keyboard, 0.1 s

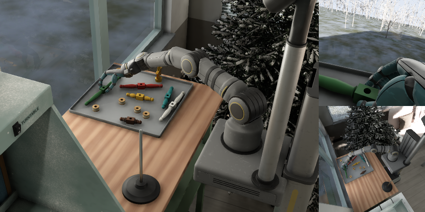R -215 1130 1618, -44 80 -40, -80 -15 59, 20, tips 13 24 104, 18 56 105, 4 57 105. Base. Camera 1149, 1 60 80, 100 -2 0

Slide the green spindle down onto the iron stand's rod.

> x20 thumb 1 8 -4 index 0 -5 -2 middle 0 -2 -1
